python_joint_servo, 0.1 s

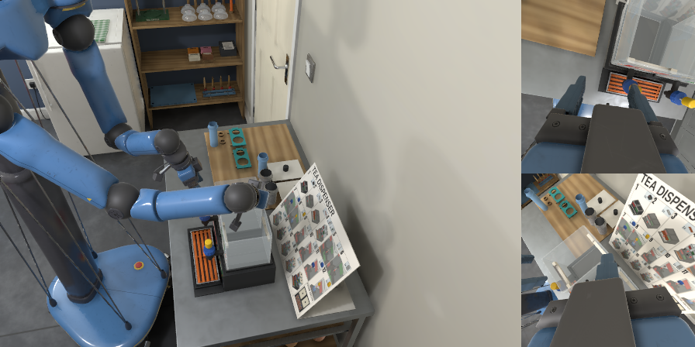R joints -1 41 67 45 -94 -69, 692 -51 306, 14 71 -69, 98 -20 0, 0. L joints -33 10 112 -17 -107 50, 483 27 222, 34 10 -93, 40 -92 5, 76. Torso joints 780. Base. Camera 785 -861 1194, -8 71 -70, 99 14 3
right.servo_j([-0.012, 0.723, 1.167, 0.787, -1.645, -1.197])
right.gripper.move(0.000)
left.servo_j([-0.574, 0.177, 1.955, -0.288, -1.875, 0.867])
left.gripper.move(0.076)
torso.move(0.780)
base.move(0.000, 0.000, 0.000)

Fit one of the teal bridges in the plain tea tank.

right.servo_j([0.069, 0.728, 1.170, 0.783, -1.697, -1.230])
left.servo_j([-0.483, 0.103, 2.025, -0.278, -1.895, 0.936])
